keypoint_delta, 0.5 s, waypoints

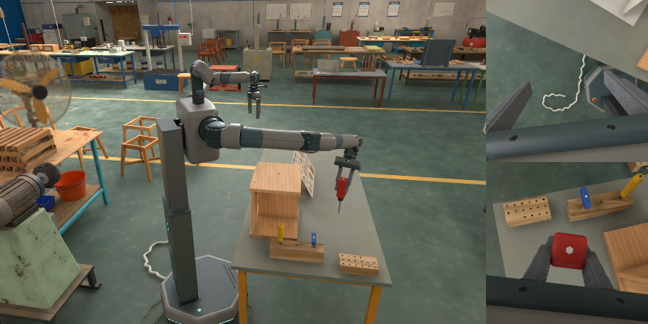R 500 897 1506, -26 87 -42, -86 0 52, 42. L 68 732 2273, 0 100 0, 37 0 -93, 128. Base. Camera 1220, -1 44 90, 100 1 0

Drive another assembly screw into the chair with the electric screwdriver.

R523543365579500524582501444 L500500500 B500500500
